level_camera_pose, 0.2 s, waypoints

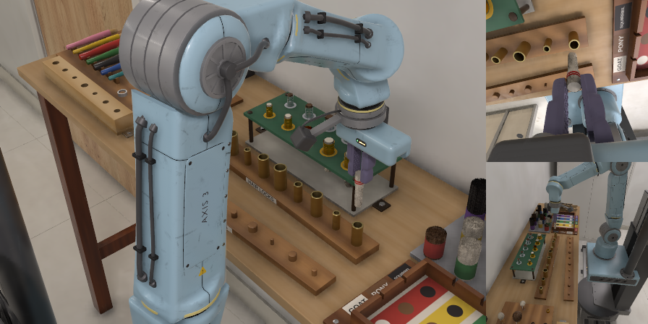R 138 611 791, 1 100 0, 62 0 -78, 13. Base. Camera 765, -3 60 80, 100 5 0
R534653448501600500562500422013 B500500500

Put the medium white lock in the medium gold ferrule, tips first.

R531649459500600500562500422010
